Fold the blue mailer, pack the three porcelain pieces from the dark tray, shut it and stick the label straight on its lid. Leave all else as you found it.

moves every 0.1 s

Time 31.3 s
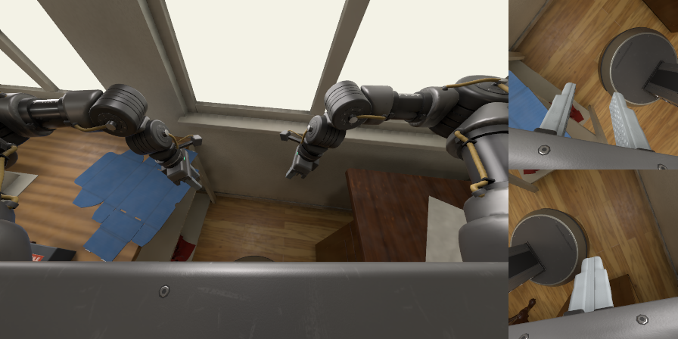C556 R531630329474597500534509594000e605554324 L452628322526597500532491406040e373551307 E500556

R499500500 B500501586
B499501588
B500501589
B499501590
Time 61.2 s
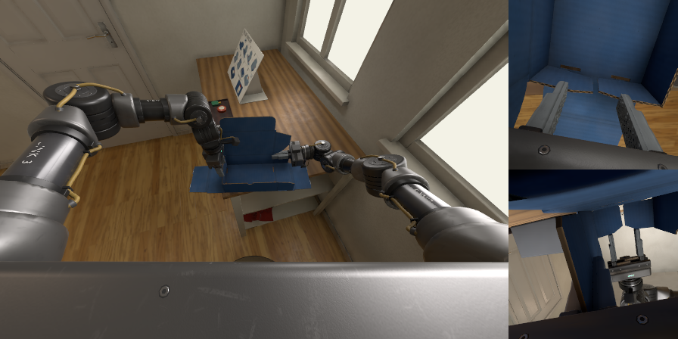C556 R521652371401514499502502400003e591602312 L467651352509600501500501400056e409560328 E500556

L499506497
L499507497
L499508497
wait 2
R503500501499500500513
R506501500499501500500
R508501500
R513501500
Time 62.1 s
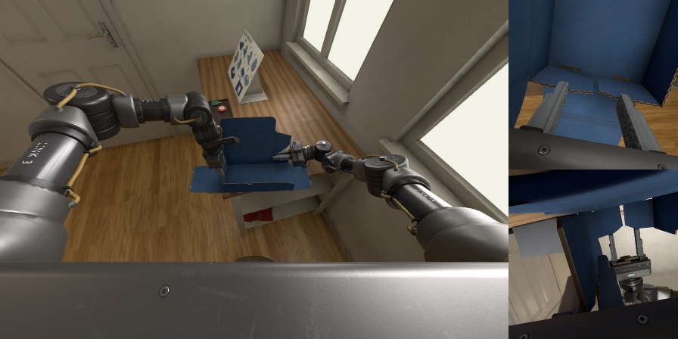C556 R522653371401514499501502400012e593602312 L467651352509600501500501400055e409560328 E500556

R523498500
R537495501
R546493502498501500500
R545493502495502500484
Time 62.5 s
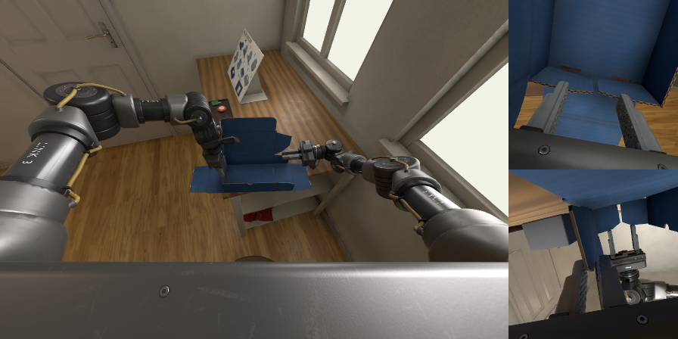C556 R535651371401514500500501400016e599601310 L467651352509600501500501400055e409560328 E500556

R532495503485505501500
R517497504475508501500
R505499505469510501500
R501499506468510500500
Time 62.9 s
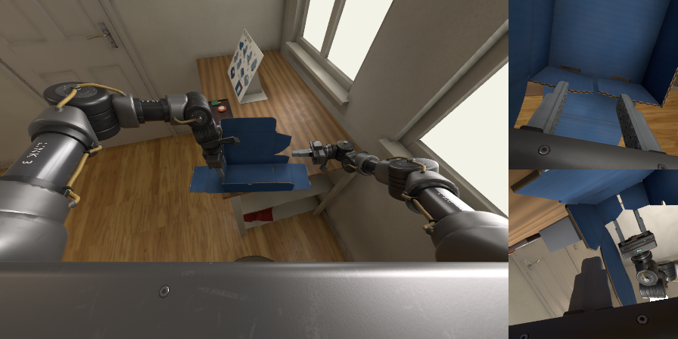C556 R543649372401514505491474404000e606599307 L467651352509600501500501400055e409560328 E500556

R500500505467510500500
R499500505467510500500
R500500505468511500500
R499500506468511500500
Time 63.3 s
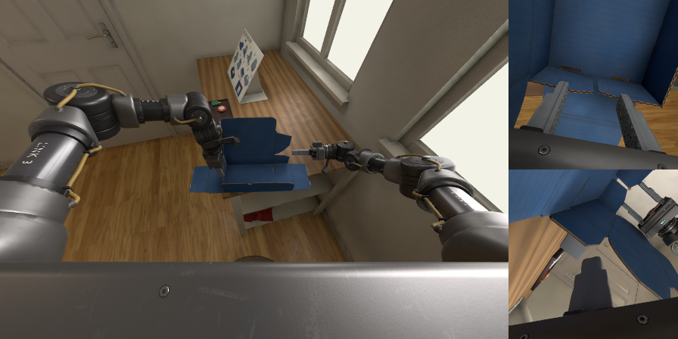C556 R543649374402517512480435426000e612595306 L467651352509600501500501400055e409560328 E500556

R500501505468511500500
R499500505467510500500
R500500504467510500500
R500500505468510501500
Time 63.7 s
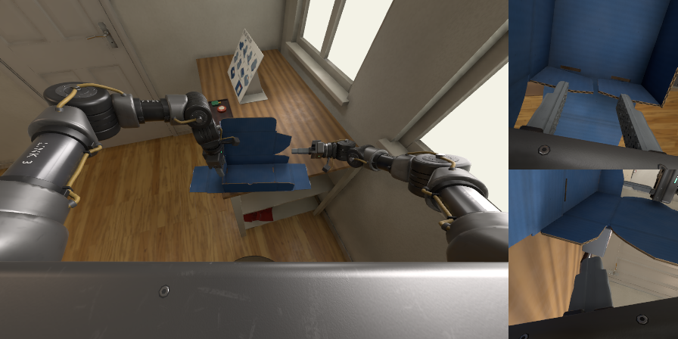C556 R543649375404522517473413459000e615592306 L467651352509600501500501400055e409560328 E500556

R500501504468511500500
R500501504468511500500
R500501504468510500500
R499501504468510501500
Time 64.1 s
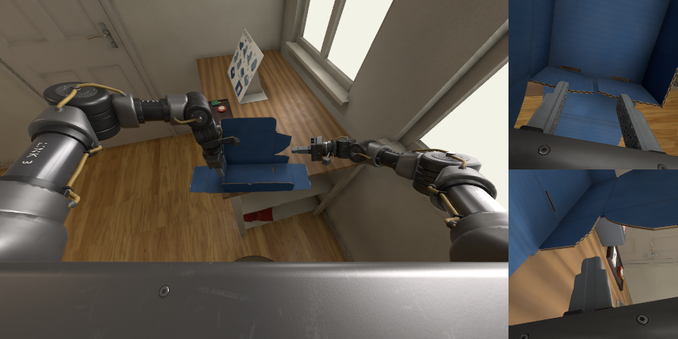C556 R544650376407530520471405509000e617590306 L467651352509600501500501400055e409560328 E500556

R499501504467510500500
R499501504467510500500
R500501504468510500500
R500501503467511500500
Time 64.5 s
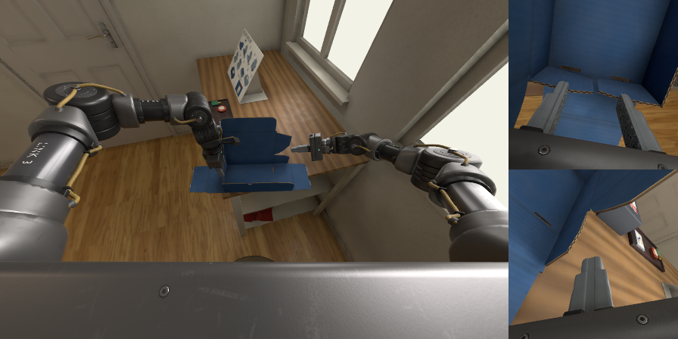C556 R543650378409537517477418552000e616588307 L467651352509600501500501400055e409560328 E500556

R500500503467511500500
R499500503468510500500
R499500503468510501500
R499501502468510500500
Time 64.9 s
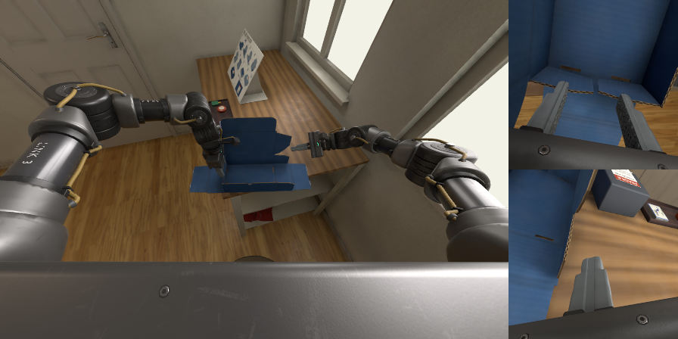C556 R543650378411543513487449585000e613587310 L467651352509600501500501400055e409560328 E500556

R500500502467510500500
R497501502471510499500
R488507502487509494500
R476511501507507488500
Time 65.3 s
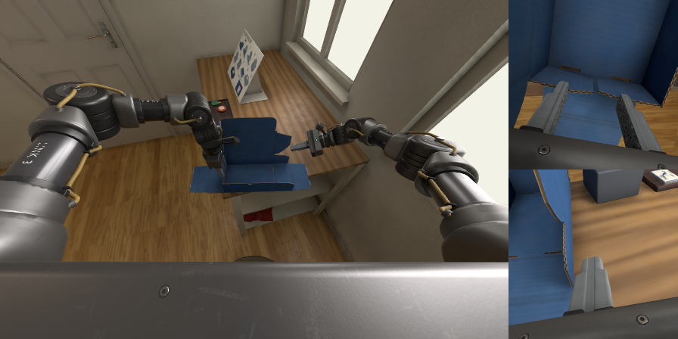C556 R543650379412547508499481598000e608586314 L467651352509600501500501400055e409560328 E500556

R470513501520505484500
R473512499523505484500
R485508491522505487500e522509481
R498504481521505491500
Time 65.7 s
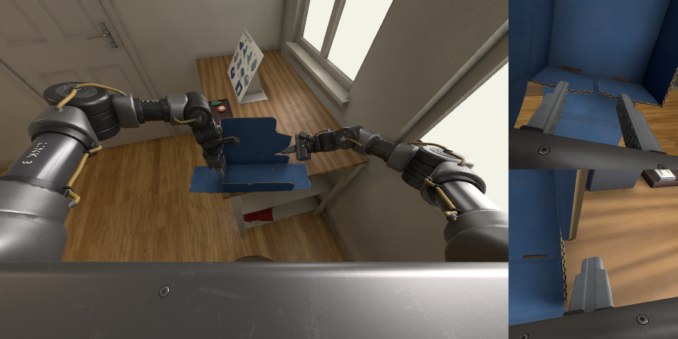C556 R532655378425560529499456590000e614590308 L467651352509600501500501400055e409560328 E500556

R506501473518506491500
R504500473514507490500
R501501482508505492500
R499501493 L498508498
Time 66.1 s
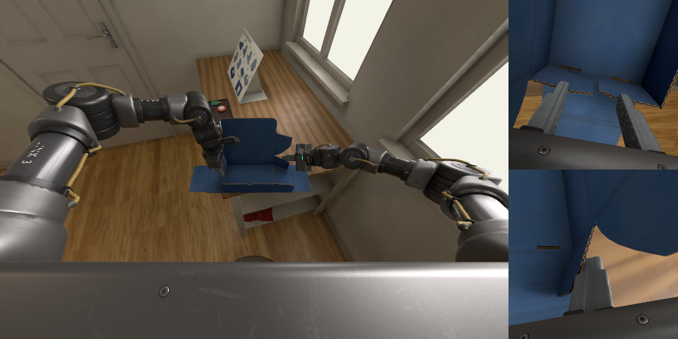C556 R534655369436561546500439579000e624592299 L467651352509600501500501400055e409560328 E500556

hold
hold
hold
hold
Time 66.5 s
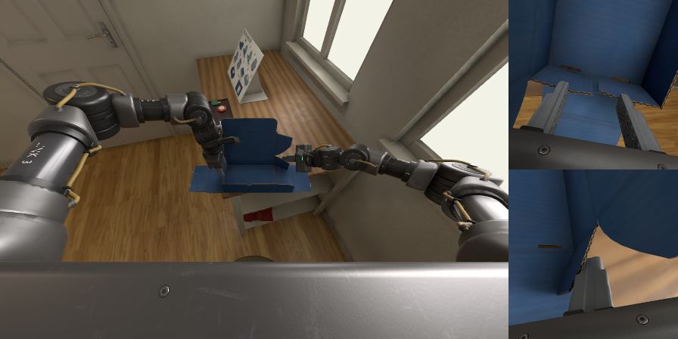C556 R534655368436561547499439579000e624592298 L467651352509600501500501400055e409560328 E500556

R494502491499506492500
R489502481497511485500
R481501477494513481500
R477501481492512482500
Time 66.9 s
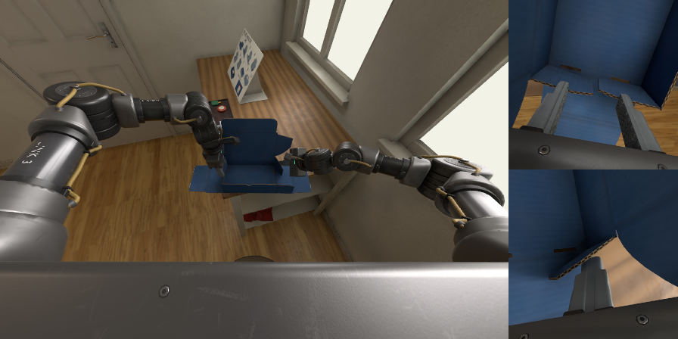C556 R529655362455574550499443582000e621591302 L467651352509600501500501400055e409560328 E500556

R473501488493510484500
R471500494495509486500
R470499502501507489500e448495530
R468499508506505492500e453500522
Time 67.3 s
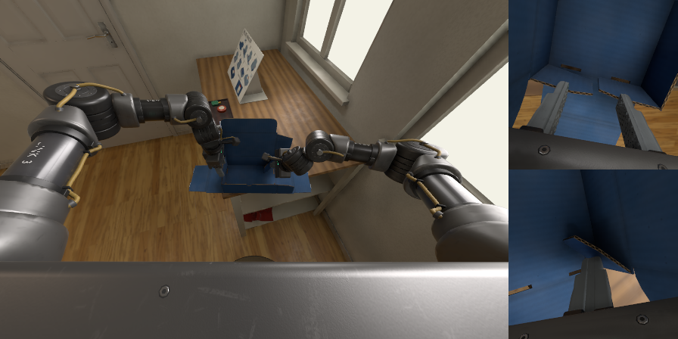C556 R520655360472581551500447585000e603590315 L467651352509600501500501400055e409560328 E500556

R470500516512503495500e466505512
R474500522515502498500e478507505
R485500517512501499500
R495500507505500500500
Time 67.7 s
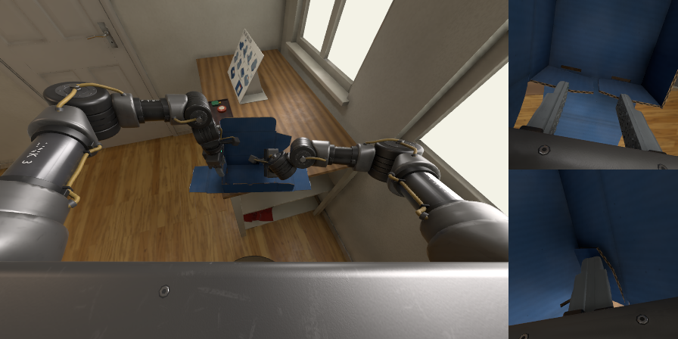C556 R511655366478573565499433575000e593592318 L467651352509600501501501400055e409560328 E500556

R504500494496499502500
R510498485488498503500
R514486477480498503500e510484504
R516472472475499501500e504469513
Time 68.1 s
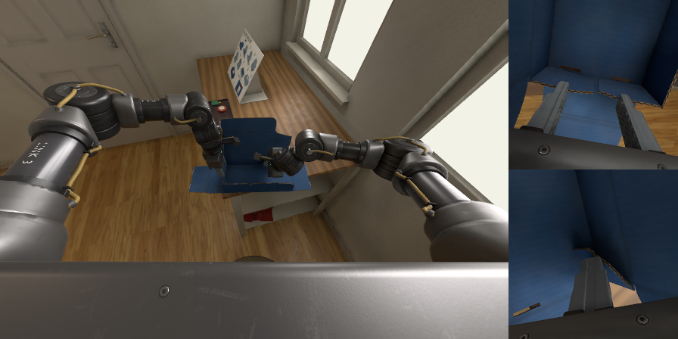C556 R514654361474580554500444583000e596590318 L467651352509600501501501400055e409560328 E500556

R518465465473500499500e503454518
R521470457473500498540e506446516
R524483448476501497540e513445511
R528494439479501496540e516453505
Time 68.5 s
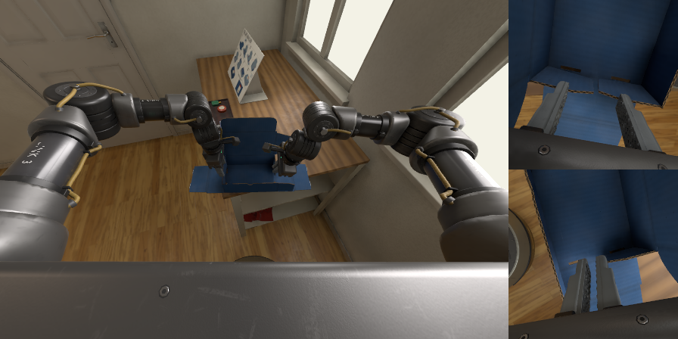C556 R523642342475594523500476597016e599571323 L467651352509600501501501400055e409560328 E500556

R529501434482500496540e514461501
R528504435483500496540e516479497
R522515447485500497533e514501494
R516528462489500498500e510520492
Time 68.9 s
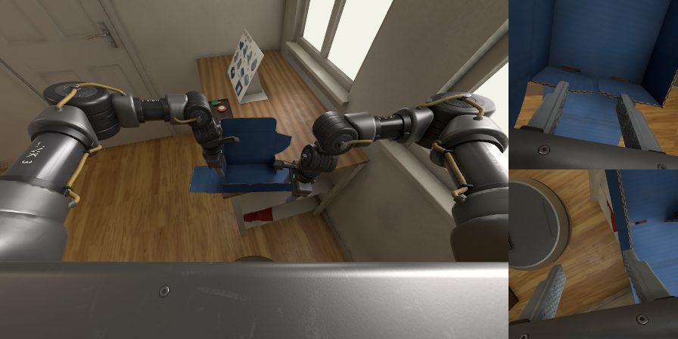C556 R532645320479598504499496600071e605563322 L467651352509600501501501400055e409560328 E500556

R509540479493500499500e505529492
R504542494
R505530512
R507514525
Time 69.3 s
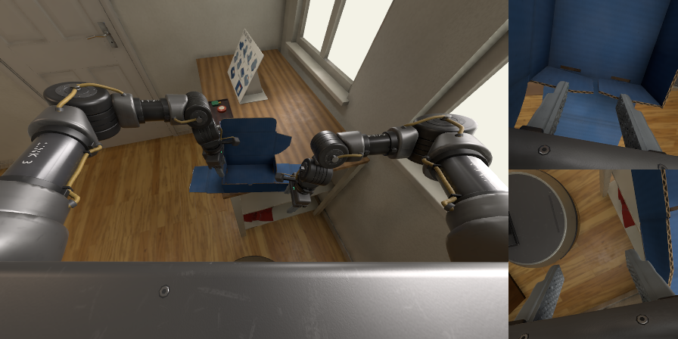C556 R534659319479598500499500600070e606573319 L467651352509600501501501400055e409560328 E500556

R505502534
R498500534
R488499533
R480500530
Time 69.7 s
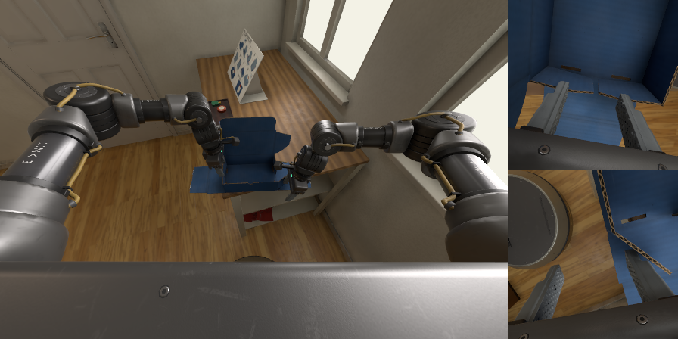C556 R533659331479598499499500600070e605572320 L466651352509600501501501400055e409560328 E500556

R473500523
R469500516
R467500507
R467500500501500500460e471501509
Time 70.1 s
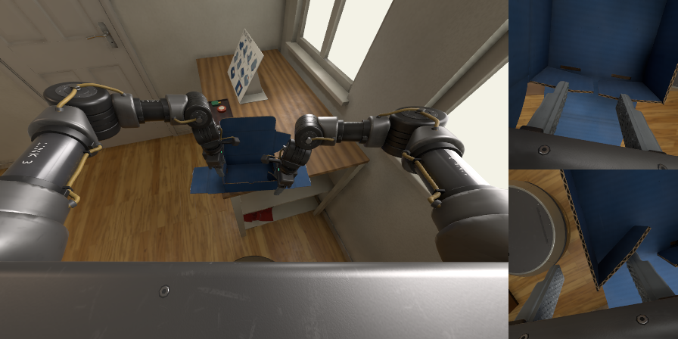C556 R521659336479598500499500600070e593573325 L467651352509600501501501400055e409560328 E500556

R472500496500500500460e476500507
R480500496500500500460e482499505
R490501498
R496501499500500500460
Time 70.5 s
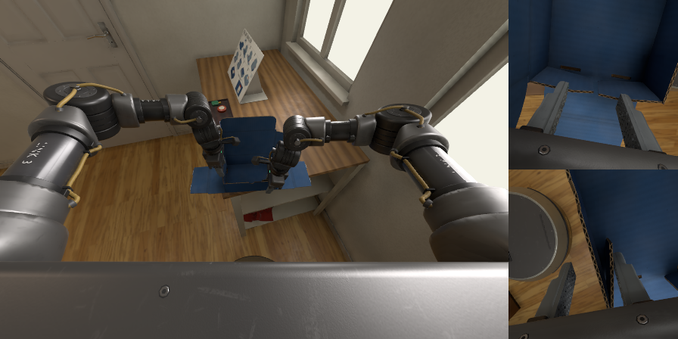C556 R514658334479598500499500600035e586572327 L467651352509600501501501400055e409560328 E500556

R500501500500500500467
hold
hold
hold
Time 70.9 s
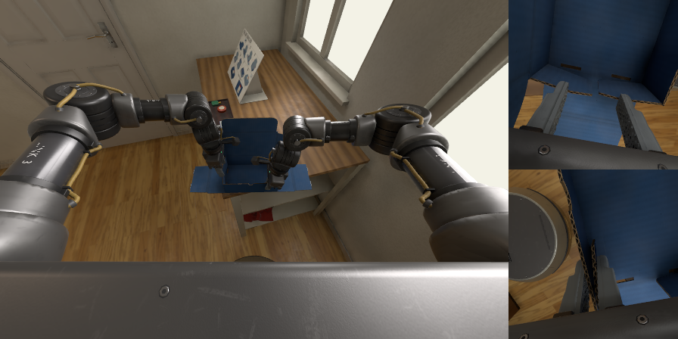C556 R514658334479598500499500600010e586572327 L467651352509600501500501400055e409560328 E500556

R501501500500500500497
hold
hold
R506501501499499500540
R512501501499499500540
